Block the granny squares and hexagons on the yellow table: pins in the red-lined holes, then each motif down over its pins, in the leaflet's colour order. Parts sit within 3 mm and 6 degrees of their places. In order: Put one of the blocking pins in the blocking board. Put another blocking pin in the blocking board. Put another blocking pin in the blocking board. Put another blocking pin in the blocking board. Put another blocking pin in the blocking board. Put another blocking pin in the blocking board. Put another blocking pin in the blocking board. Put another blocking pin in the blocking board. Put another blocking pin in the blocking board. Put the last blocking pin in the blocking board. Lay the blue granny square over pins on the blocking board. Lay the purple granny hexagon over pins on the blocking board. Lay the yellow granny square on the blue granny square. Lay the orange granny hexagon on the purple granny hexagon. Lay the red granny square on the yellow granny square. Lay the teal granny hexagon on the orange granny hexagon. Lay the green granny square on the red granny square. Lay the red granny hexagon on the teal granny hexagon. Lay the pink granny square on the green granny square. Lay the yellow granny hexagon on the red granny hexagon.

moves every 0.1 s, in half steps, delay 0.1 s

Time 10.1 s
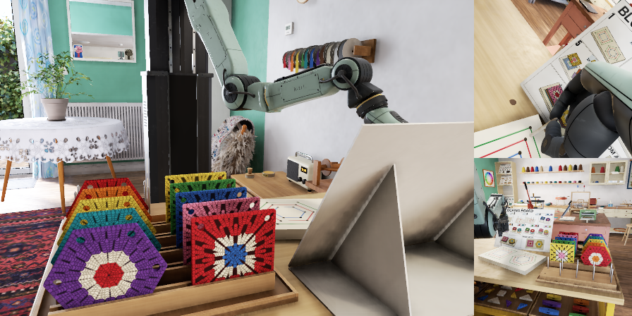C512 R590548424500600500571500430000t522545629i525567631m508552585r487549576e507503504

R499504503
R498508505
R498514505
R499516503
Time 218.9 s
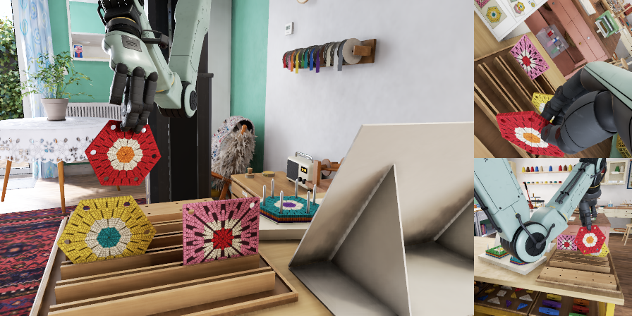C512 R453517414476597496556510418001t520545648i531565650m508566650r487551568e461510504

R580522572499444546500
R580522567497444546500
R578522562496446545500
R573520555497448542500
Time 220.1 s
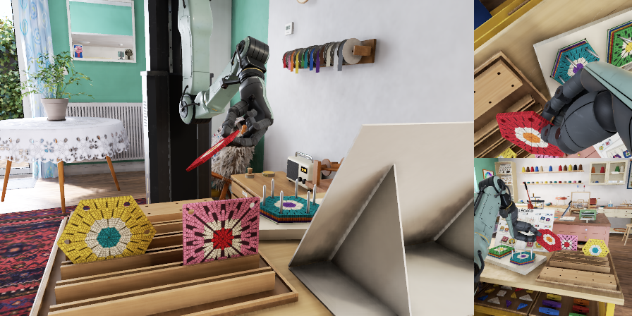C512 R501527445448539424561579499001t520545648i531565650m508566650r487551568e468518546

R579528521484442547500
R578540519482440548500
R574560514481442546500
R562572510483452539500
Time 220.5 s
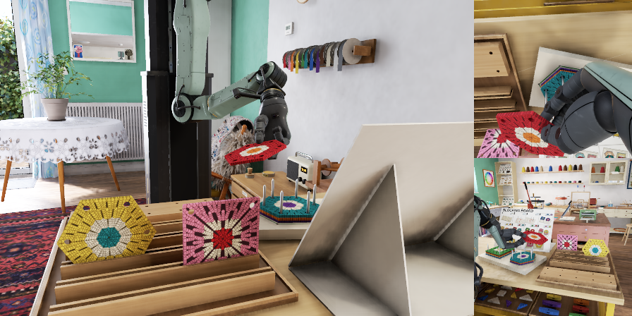C512 R517532449472516405531595507001t519545648i531565650m508566650r487551568e462518549

R545570506486464529500t502512496m499494497r499501500
R527556504492476518500
R512534502498488507500
R502516499501496502500
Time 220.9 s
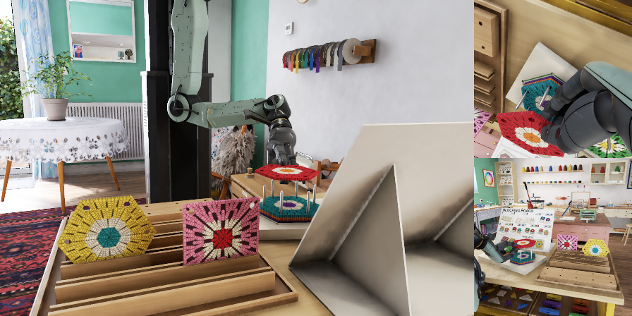C512 R531547451504500400501600500001t520545648i531565650m508565650r486551568e459518550

hold
hold
hold
R500506500501498497500
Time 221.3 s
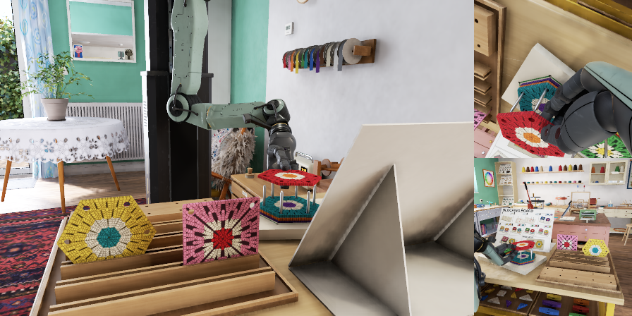C512 R532549451506500400500600500001t520545648i531565650m508565650r486552568e459518550

R500510500
R500512500504498499500
R499512498504498499500
R500510496501498497500
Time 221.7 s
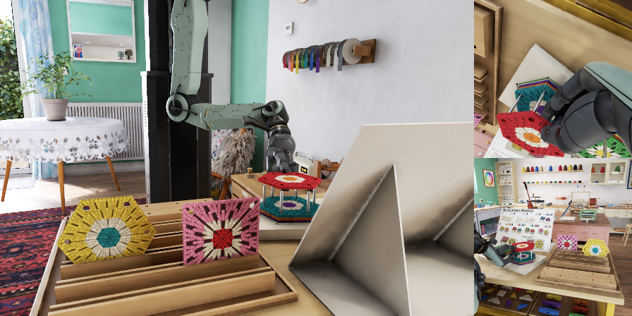C512 R532551451507501400501600502001t520545648i531565650m508565650r486552568e458517550

R500506496
R497502497
R494500500
R496500506
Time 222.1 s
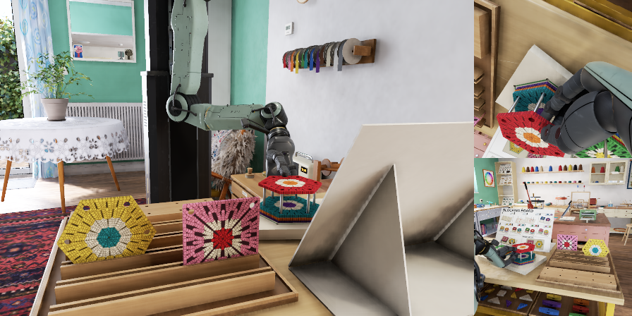C512 R531552450508502400502600502001t520545648i531565650m508565650r486552568e458517551

R498500507
R502500506
R506502504
R507502502
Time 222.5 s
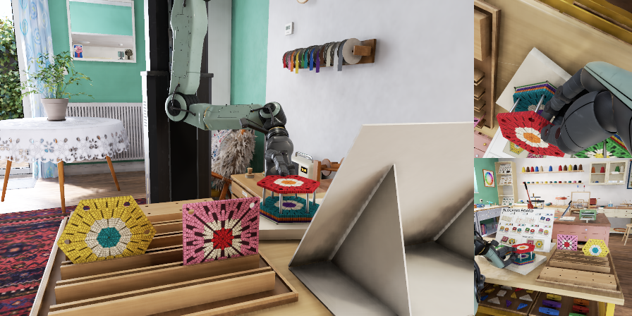C512 R531552451508502400502600502001t520545648i531565650m508565650r486552568e457517551

R506500498
R504500494
R502502493
R498502494
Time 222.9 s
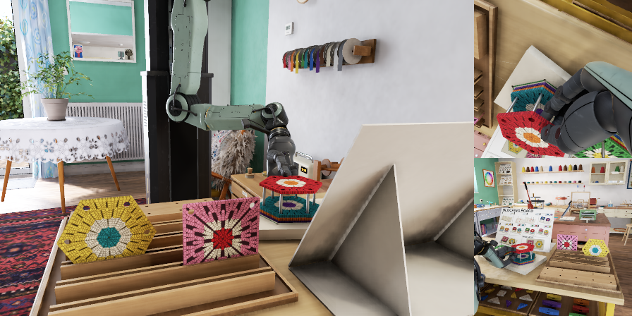C512 R532553450508502400502600502001t520545648i531565650m508565650r486552568e458517550

R495500498
R496502501
R498506505
R500510504
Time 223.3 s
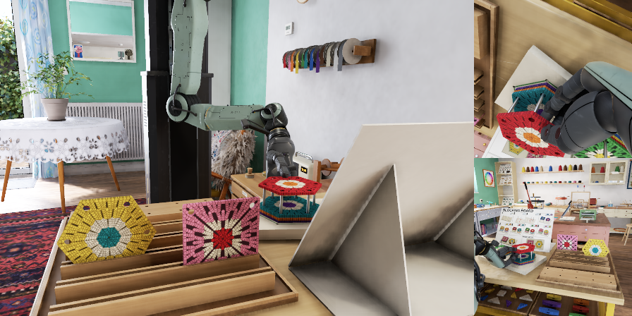C512 R532553450508502400502600502001t520545648i531565650m508565650r486552568e458517551

R500510500
hold
R500502500
hold
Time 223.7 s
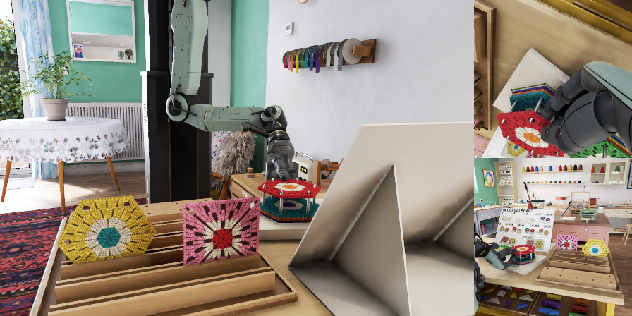C512 R532555450508502400502600502001t520545648i531565650m508565650r486552568e458517551

hold
R500498500512500502500
R499498498522500502500t502509497i499495498m500496498
R500498496526500501500t501503499i500498499m500499499
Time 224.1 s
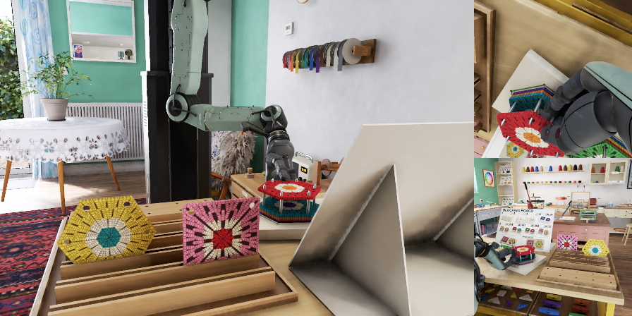C512 R531555451508505400501600506001t520545648i531565650m508565650r486552568e458517550

R500498496526502501500t500499500i500501500m500501500
R501500497525502503500
R503502497525500503500i500501500m500501500
R500506496526500501500t500499500i500501500m500501500
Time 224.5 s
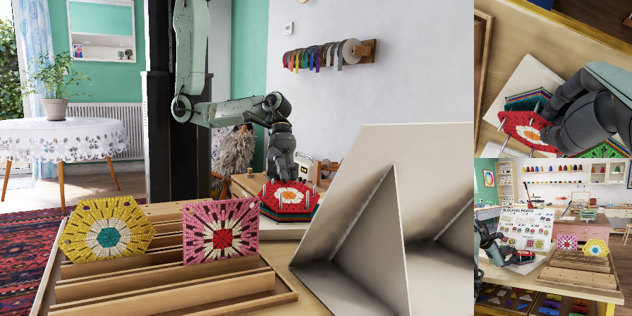C512 R532556450507525403500597525004t520543649i531566650m508567650r486552568e463518548

R500506496524500501500t500497500i500503500m500503500
R499504498515500500500t500496500i500503500m500503500
Rt500498500i500504500m500503500r500499503
R500500500t500501500m500503500r500498504
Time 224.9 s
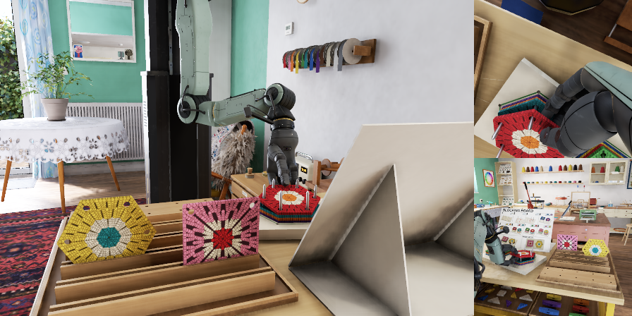C512 R532557450507540409499592540008t519541649i531568650m508569650r486552568e468518545

Rt500501500
R499500503
R498502522m500502501
R498502544m500502501
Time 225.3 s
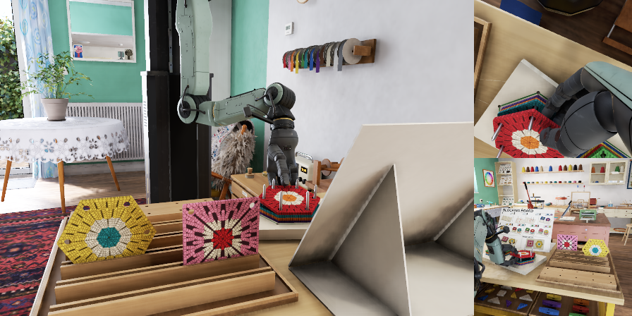C512 R532558450507541409500591541011t520541649i531572650m508571649r486550572e468518545

R497500546m500500501
R497498536m500499500r501500502
R498500518r501499505
Rr500499506
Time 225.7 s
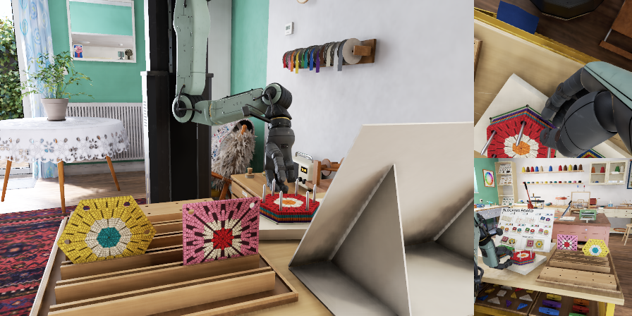C512 R531558459507541409500591541012t520541649i531572650m508572650r486550572e463518548

Rr500499505
hold
R501498502t500498500i499502500m500502500r500500502
R500490500t500497500i499503500m500503500
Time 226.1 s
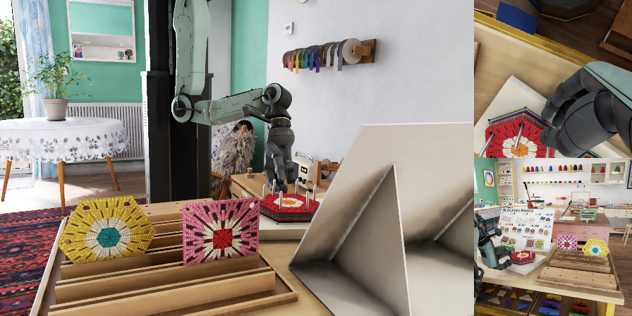C512 R531558459507541409500591541012t520541649i531572650m508572650r487548579e463518549

R499474498
R500444496500502500500
R499418492500508496500
R492414475504522488500
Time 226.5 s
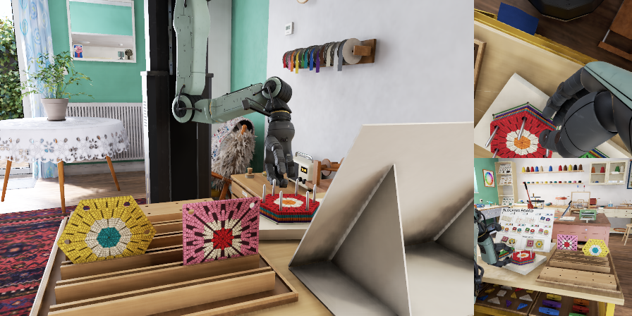C512 R531553459507541409500591541017t519538649i530574650m508574650r486548580e464518548

R484426455505536479500
R480452433505554470500
R476474417506568461500
R472486408508574456500
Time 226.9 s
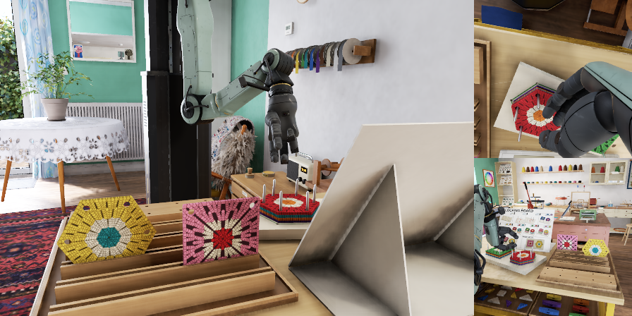C512 R527536450490544411526588541018t519538649i530574650m508574650r486548580e473518541

R467490405510576455500
R466490404508576454500
R466490402507578452500
R463492401509578451500
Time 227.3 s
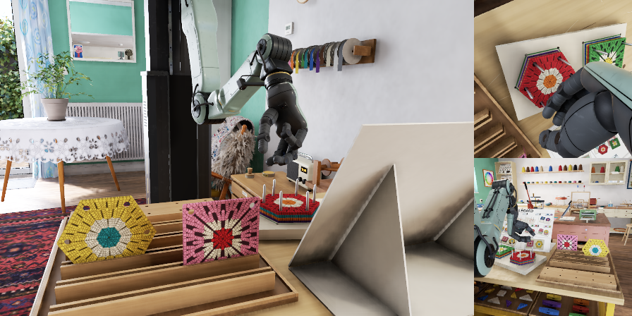C512 R519534430460559430571568517018t519538649i530575650m508574650r486548580e482516525

R463490401509576451500
R461490401507576452500
R459490400507578452500
R457492401506578450500
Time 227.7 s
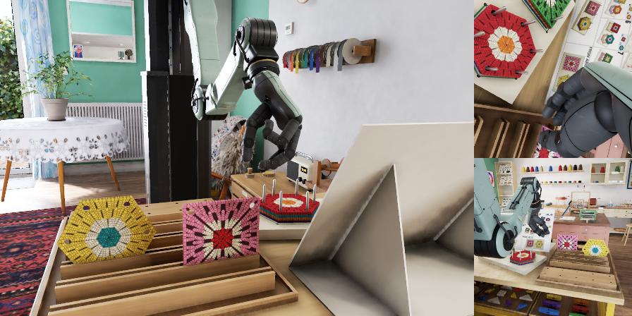C512 R510533409453580464588538470018t519538649i530575650m508574650r486548580e484511507

R456492404506576448500
R455494406506574448500
R457498412504572451500
R465508428503560458500
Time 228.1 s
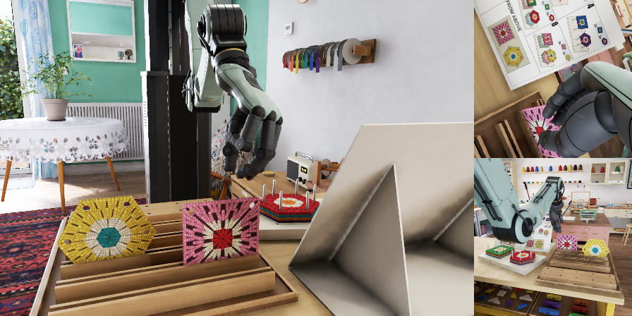C512 R502532391471595490569513429018t519538649i530575650m508574650r486548580e479504491

R473516448501544470500
R486514469499526481500
R495510487498512490500
R500506496
